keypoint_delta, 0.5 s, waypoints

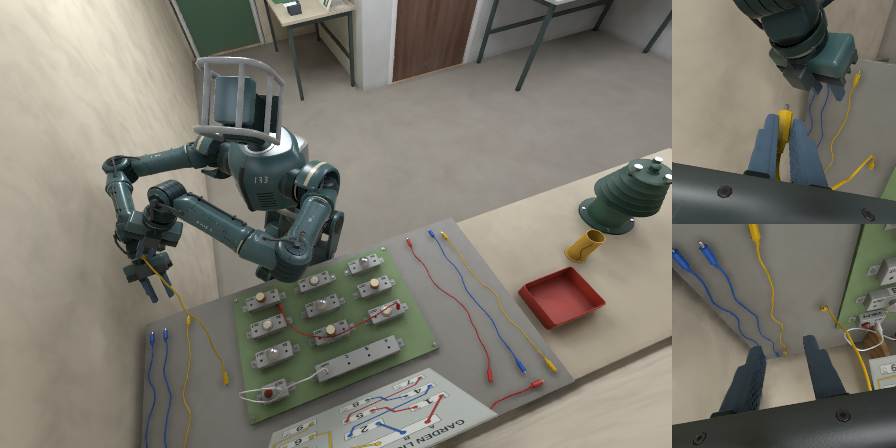R -593 804 359, 22 76 -61, 94 0 35, 36. L -542 615 390, -63 74 -23, 74 66 10, 12. Base. Camera 1005, -7 80 59, 100 9 0

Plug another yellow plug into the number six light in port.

R592568446502499500502498501 L515456430497468438514483447
